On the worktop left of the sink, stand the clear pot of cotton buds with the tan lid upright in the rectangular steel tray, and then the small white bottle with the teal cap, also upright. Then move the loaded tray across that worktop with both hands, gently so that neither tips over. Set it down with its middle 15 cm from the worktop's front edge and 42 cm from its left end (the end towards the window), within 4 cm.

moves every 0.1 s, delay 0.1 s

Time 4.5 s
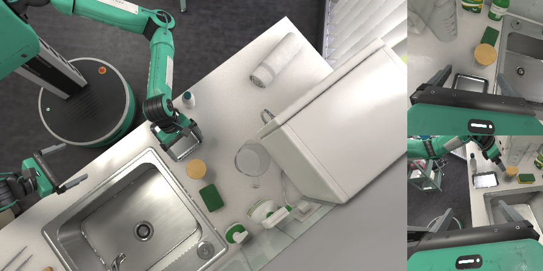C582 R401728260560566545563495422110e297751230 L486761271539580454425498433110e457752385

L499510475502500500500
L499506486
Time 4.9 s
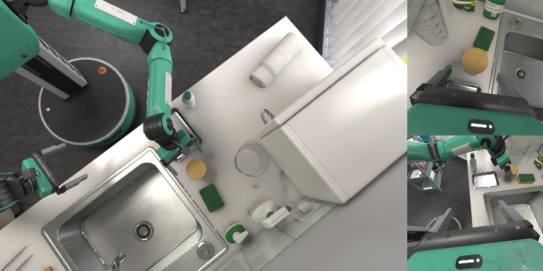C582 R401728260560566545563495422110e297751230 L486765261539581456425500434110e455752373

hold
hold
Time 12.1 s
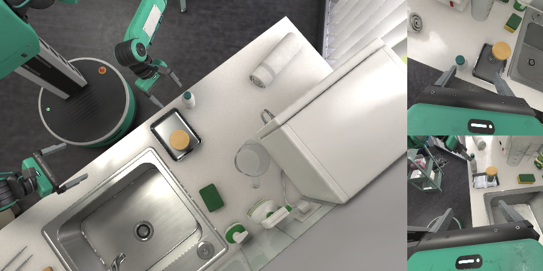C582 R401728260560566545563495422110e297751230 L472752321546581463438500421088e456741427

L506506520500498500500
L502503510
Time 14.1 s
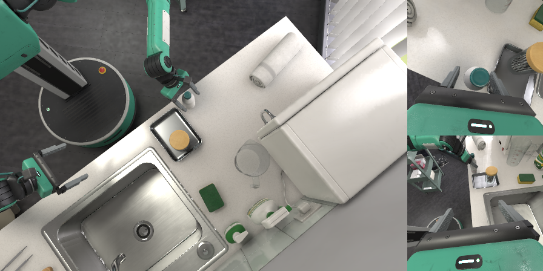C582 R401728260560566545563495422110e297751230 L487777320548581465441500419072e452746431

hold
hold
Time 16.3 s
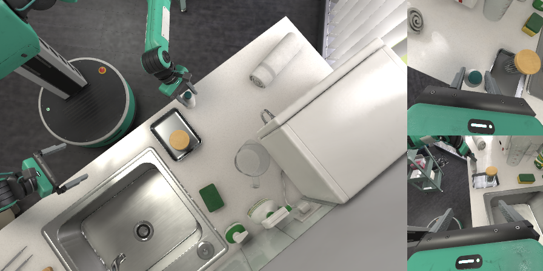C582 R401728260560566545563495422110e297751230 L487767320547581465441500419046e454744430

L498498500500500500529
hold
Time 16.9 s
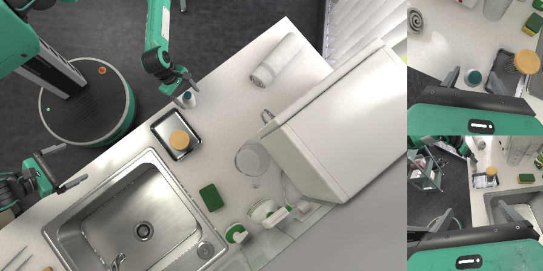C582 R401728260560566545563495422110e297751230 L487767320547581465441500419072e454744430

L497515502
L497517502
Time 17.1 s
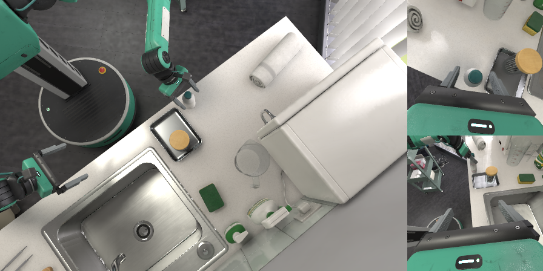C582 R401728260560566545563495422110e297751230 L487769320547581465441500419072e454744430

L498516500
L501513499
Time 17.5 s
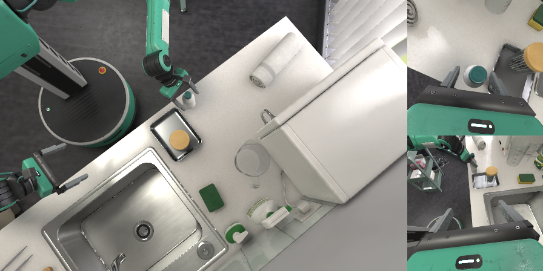C582 R401728260560566545563495422110e297751230 L487776321547581465441500419072e452746431

L499499500
L499498501500500499471
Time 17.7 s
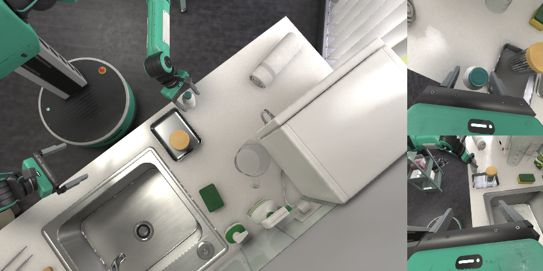C582 R401728260560566545563495422110e297751230 L488777320547581465441500419072e452747431

hold
hold
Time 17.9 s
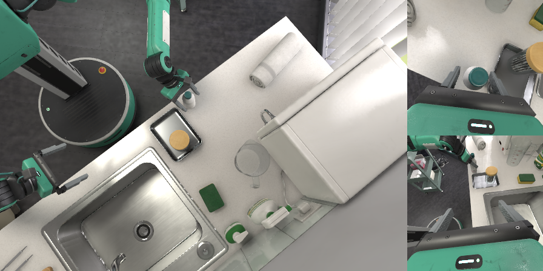C582 R401728260560566545563495422110e297751230 L488777320547581465441500419060e452747431

L498499500
hold
L498499500500500500497
L498499500500500500497
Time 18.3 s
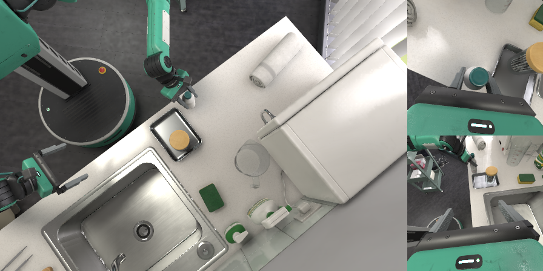C582 R401728260560566545563495422110e297751230 L487777320548581465441500419046e452747431

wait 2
L499493500
L499487500
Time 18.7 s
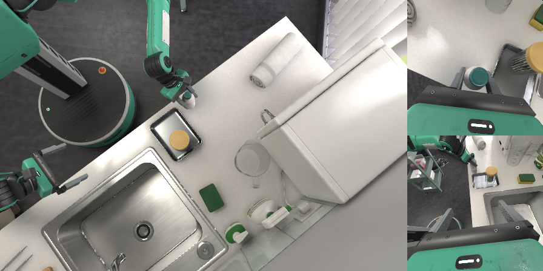C582 R401728260560566545563495422110e297751230 L487777320548581465441500419046e452747431

L499480501
L498478501
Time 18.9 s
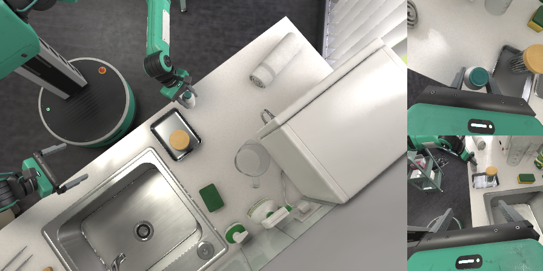C582 R401728260560566545563496422110e297751230 L488774320548581465441500419046e453746431

L498480501
L499485500
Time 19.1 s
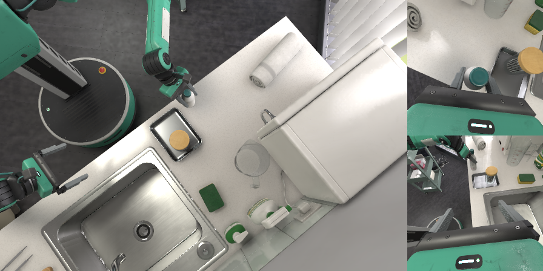C582 R401728260560566545563495422110e297751230 L487769320548581465441500419046e453745430

L499492500
hold
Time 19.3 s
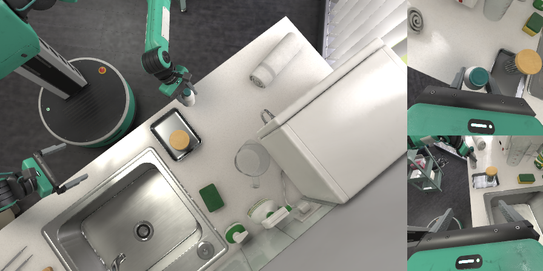C582 R401728260560566545563495422110e297751230 L488767320548581465441500419046e454744430

L498498500
hold
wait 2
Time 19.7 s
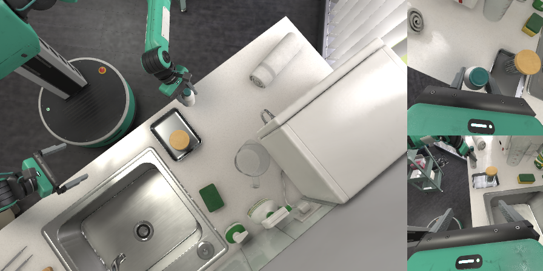C582 R401728260560566545563495422110e297751230 L487767320548581465441500419046e454744430

L493498493
L486498484
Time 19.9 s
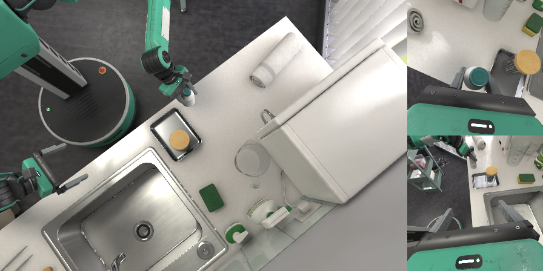C582 R401728260560566545563495422110e297751230 L487767320548581465441500419046e454744430

L477499474
L472498468
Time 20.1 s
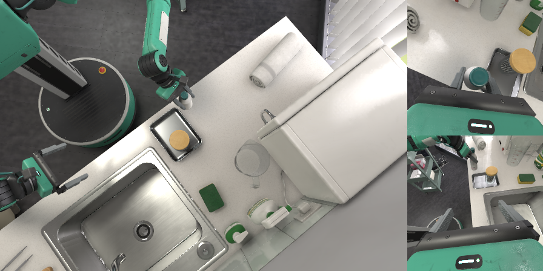C582 R401728260560566545563495422110e297751230 L484767316548581465441500419046e454747426

L469498464
L469498463
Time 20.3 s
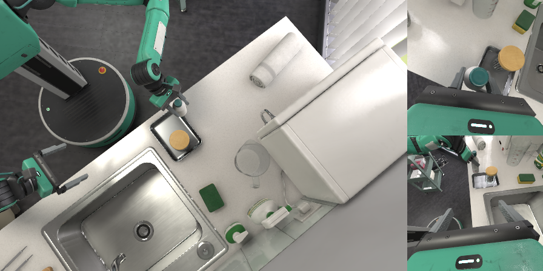C582 R401728260560566545563496422110e297751230 L478767308548581465441500419046e455751418

L470499465
L473500469
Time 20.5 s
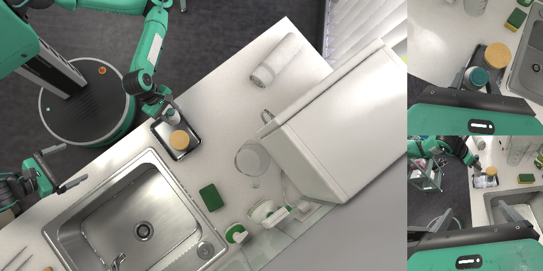C582 R401728260560566545563496422110e297751230 L472767300548581465441500419046e455756408

L481508479
L490516489
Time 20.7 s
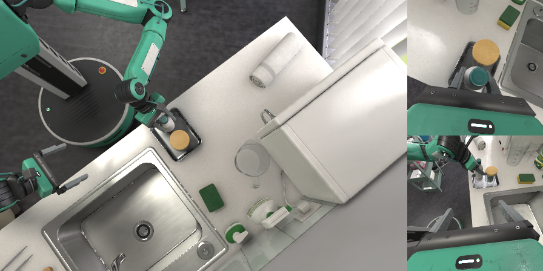C582 R401728260560566545563496422110e297751230 L467767294548581465441500419046e454759399

L496517497
L498512500
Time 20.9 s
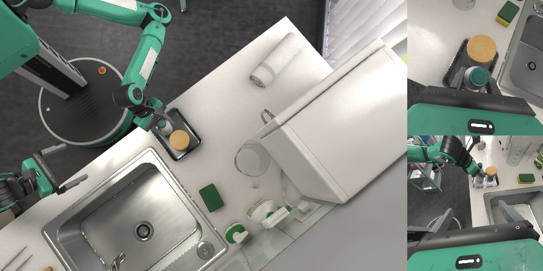C582 R401728260560566545563495422110e297751230 L465772292548581465441501419046e453761397

L498509501
L498507501
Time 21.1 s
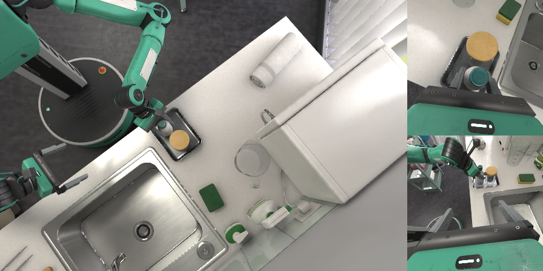C582 R401728260560566545563495422110e297751230 L465774293548581465441500419046e452762398

L499504500
L499501500500500500520
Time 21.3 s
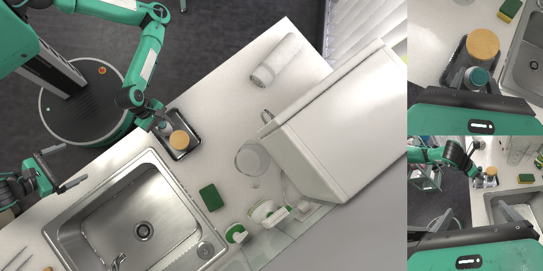C582 R401728260560566545563495422110e297751230 L465776292548581465441500419046e452762398

hold
hold
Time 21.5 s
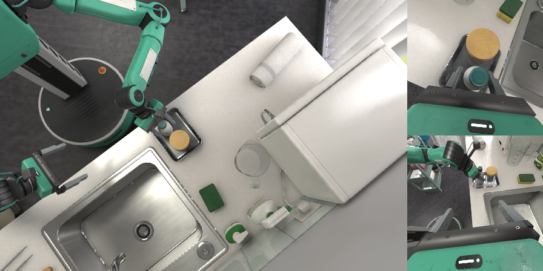C582 R401728260560566545563495422110e297751230 L465776292548581465441500419066e451763398

hold
hold
hold
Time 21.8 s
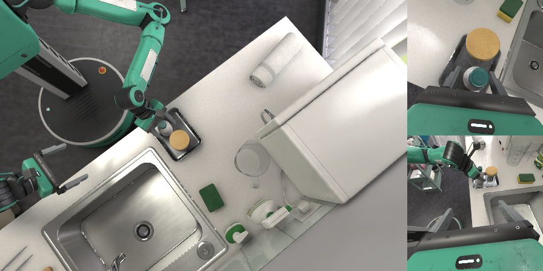C582 R401728260560566545563496422110e297751230 L465776292548581465441500419066e451763398

hold
L495492504
R500499501500500500460 L490483507
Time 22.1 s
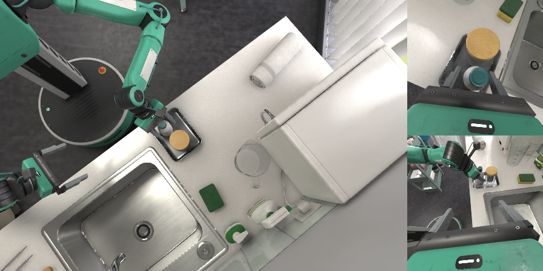C582 R401728260560566545563495422110e297751230 L465776292548581465441500419066e451763398

R505501507499500499460 L484472511e507490499
R513502514498500497460 L482465512e515477499
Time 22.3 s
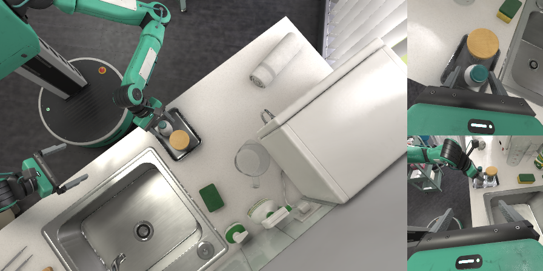C582 R401728260560566545563496422106e297751230 L464773294548581465441500419066e452762399

R522504523497500496460 L486458508499502502500e520464497
R530506529496500496460 L492452501498503503500e518467492
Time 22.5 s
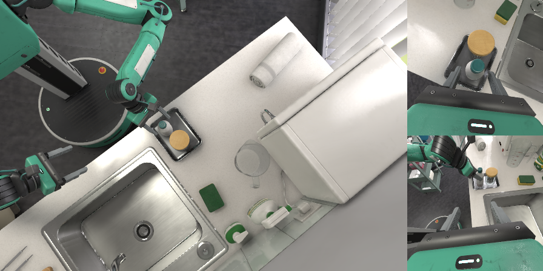C582 R404728263561566544563493422070e299751231 L460766296548580465441500419066e455757399

R535508533496500495500 L500450492497504504500
R537508535496500494500 L505451486497505505500
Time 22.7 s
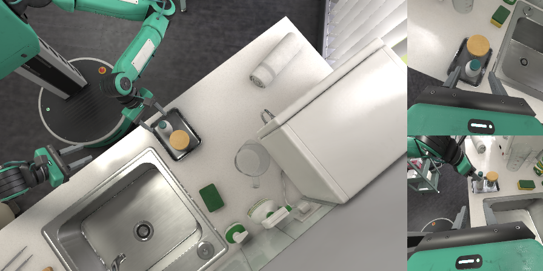C582 R410730269563565542562490423030e304752233 L458756297545581463439498421066e459750398

R537507535496501494500 L508451484497506505500
R537507536495501494500 L511452485496507505464
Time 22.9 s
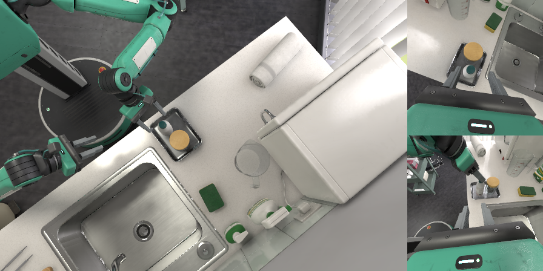C582 R418732276566564540562485423030e310753237 L460746294541582460436494423066e461746393

R537507536495500494500e531504522 L520458492495508506500
R537507536495500494500 L528469499494509508500
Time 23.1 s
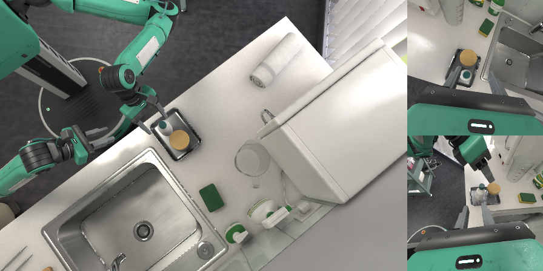C582 R427734283568563538561480423030e317753240 L462736290536582456433490426055e462742389

R534507534496501494500 L535488510494509507500
R530505530496501495500 L537506518495507506500
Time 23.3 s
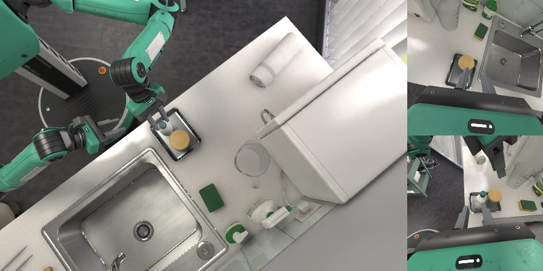C582 R435736291571561536560475424030e324754245 L468729290528582450429483431030e463740391

R522504522497500496500 L532517521496506505500
R514502514498500497500 L526518519497505504500
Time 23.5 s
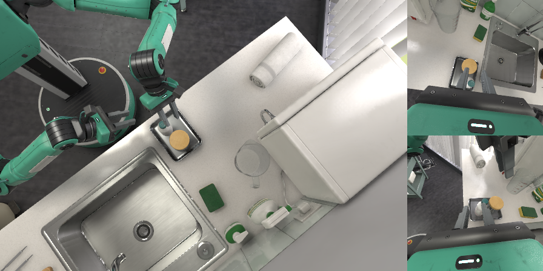C582 R442737297573560533559470425030e329753249 L476731293521582446427477436030e463740398

R506501506 L518515514498503502500
L511510509498502501500
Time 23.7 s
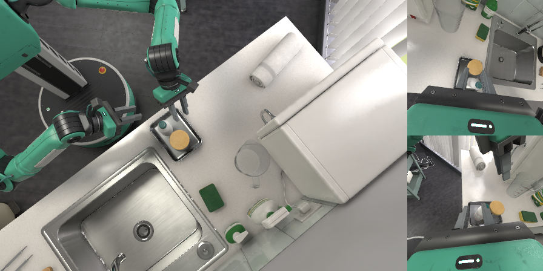C582 R446738301574559532558468425030e331753252 L483735298516581443425473440030e462741405

L505505505
hold
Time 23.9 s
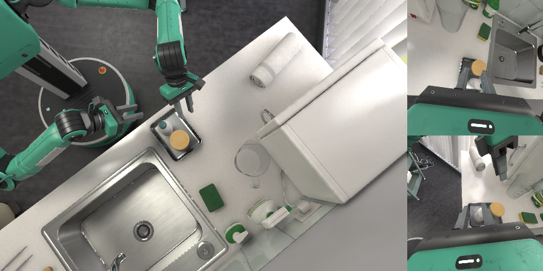C582 R446738301574558532558467425030e332753252 L485737299514580442424471442030e461742409

hold
hold
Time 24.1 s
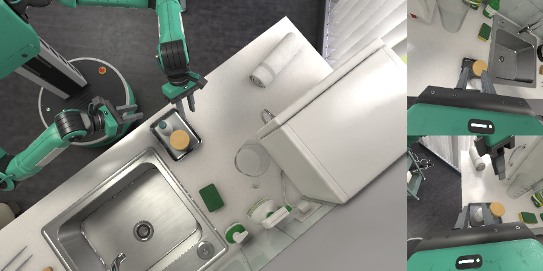C582 R446738301574558532558467425030e332753252 L486738300514580442424471442030e461742410

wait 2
R497498500 L497498500
R496498500
hold
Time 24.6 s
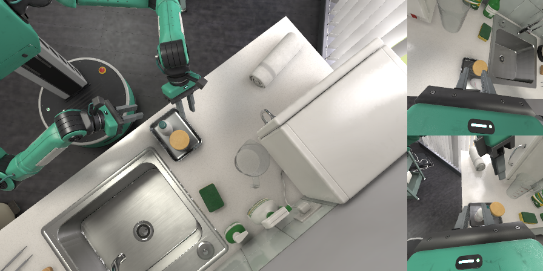C582 R446738301574558532558468425030e332753252 L486738300514580442424471442030e461742410

hold
hold
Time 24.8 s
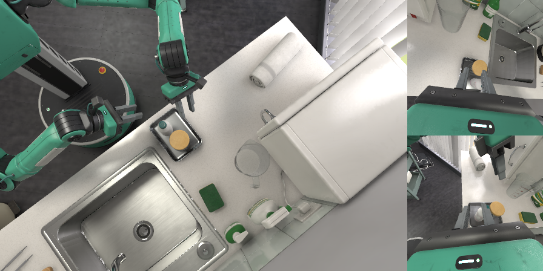C582 R446738301574558532558468425030e332753252 L486738300514580442424471442030e461742410

hold
R499502501 L498502500e500504497
R499508500e501511503 L498508500e499511497
R498514500e501518502 L499515500e500518497
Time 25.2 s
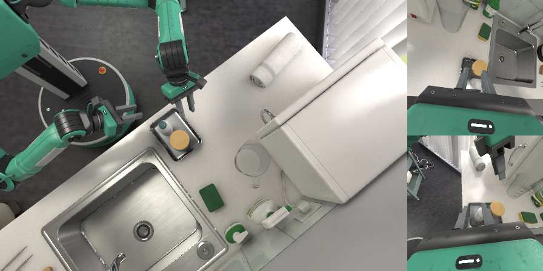C582 R446739301574558532558467425030e332753252 L486738300514580442424471442030e461742410

R498519500e501522501 L499520500e500522497
R499524500e500524500 L499524501e500524499
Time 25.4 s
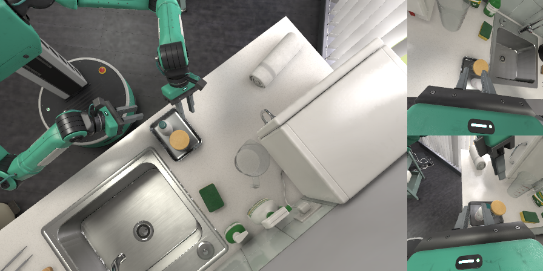C582 R446742301574558532558468425030e332757253 L486742300514580442424471442030e461746410

R499527500e499525501 L498526501e499525500
R498526501e498525501 L498525501e499524500
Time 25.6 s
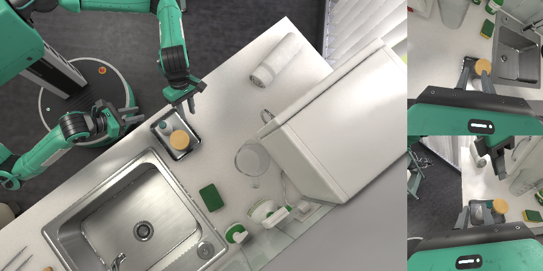C582 R446747301574558532558468425030e332762253 L486747300514580442424471442030e461751410

R498521501e500522501 L498520500e500522498
R498519500e501520500 L499519500e500521497
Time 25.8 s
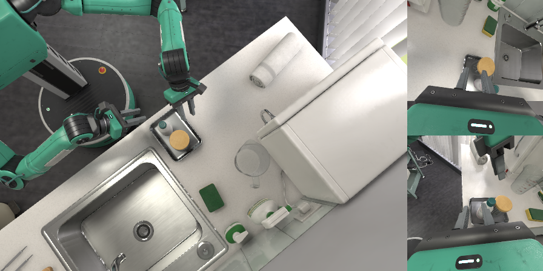C582 R446753301574558532558467425030e331768253 L486753300514580442424471442030e460756410

R498519500e501520500 L499519500e500522497
R498520500e500521500 L499520500e500522498
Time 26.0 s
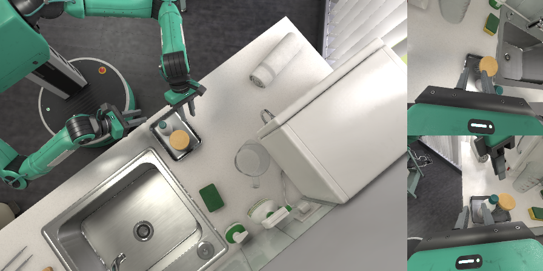C582 R446757301574558532558467425030e331772253 L486757300514580442424471442030e460760410

R499520500e501521501 L498520500e500521498
R499520500e501521501 L498519501e500521498
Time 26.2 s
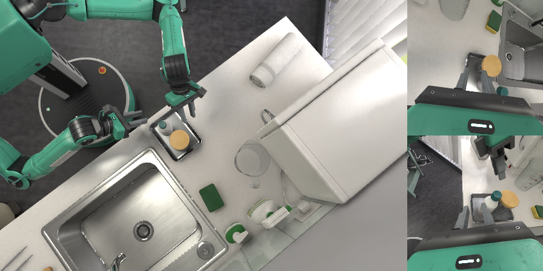C582 R446762301574558532558467425030e331776253 L486762300514580442424471442030e460765410

R498519501e501520500 L498518501e500521498
R498518501e501520500 L499518500e501521498
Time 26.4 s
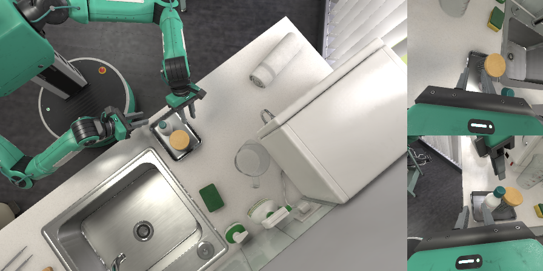C582 R446766301574558532558467425030e331781253 L486766300514580442424471442030e460769410

R498520500e501521500 L499520500e500522498
R499521500e500522501 L499521500e500523498
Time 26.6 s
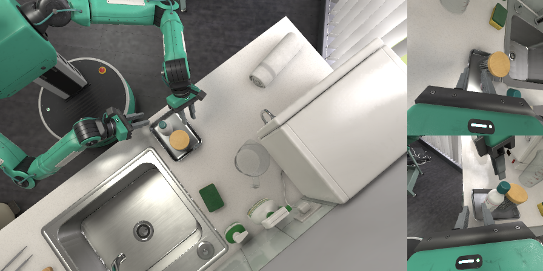C582 R446771301574558532558467425030e331785253 L486770300514580442424471442030e461773410

R499518500e501520501 L498518500e500521497
R499512500e503516500 L498512500e502518496
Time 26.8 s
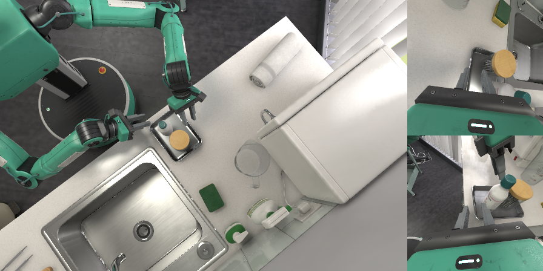C582 R446775301574558532558467425030e331790253 L486775300514580442424471442030e460778410

R498505500 L498505501e501511496
Le500505497
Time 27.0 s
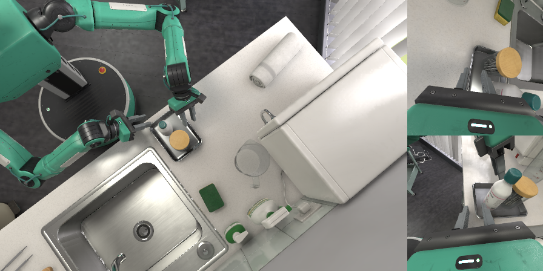C582 R446778301574558532558468425030e331794253 L486778300514580442424471442030e461782410

hold
hold
